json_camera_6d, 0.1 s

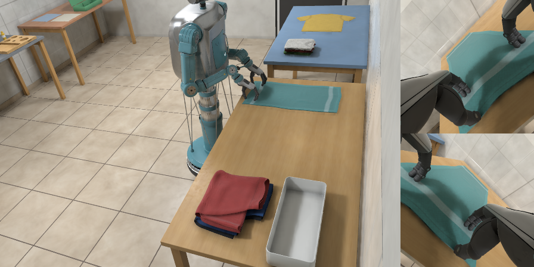R 318 -228 2219, 15 80 58, 91 12 -39, 47, tips 15 16 124, 21 78 125, 4 78 125. L 389 -336 2353, 15 80 58, -91 -11 40, 48, tips 15 -15 124, 21 -78 126, 4 -78 126. Base. Camera 1971, -13 -80 -58
{"right": {"position": [0.318, -0.228, 2.219], "rotation": [0.383, -0.584, 0.716, 0.912, 0.117, -0.392], "gripper": 0.047, "thumb": [0.015, 0.016, 0.124], "index": [0.021, 0.078, 0.125], "middle": [0.004, 0.078, 0.125]}, "left": {"position": [0.389, -0.336, 2.353], "rotation": [-0.383, 0.587, -0.713, -0.911, -0.114, 0.396], "gripper": 0.048, "thumb": [0.015, -0.015, 0.124], "index": [0.021, -0.078, 0.126], "middle": [0.004, -0.078, 0.126]}, "base": [0.000, 0.000, 0.000]}

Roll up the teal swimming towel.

{"right": {"position": [0.319, -0.225, 2.222], "rotation": [0.383, -0.585, 0.715, 0.912, 0.117, -0.392], "gripper": 0.047, "thumb": [0.015, 0.015, 0.124], "index": [0.021, 0.078, 0.125], "middle": [0.004, 0.078, 0.125]}, "left": {"position": [0.390, -0.333, 2.355], "rotation": [-0.384, 0.586, -0.713, -0.911, -0.115, 0.396], "gripper": 0.048, "thumb": [0.015, -0.015, 0.124], "index": [0.021, -0.078, 0.126], "middle": [0.004, -0.078, 0.126]}, "base": [0.000, 0.000, 0.000]}
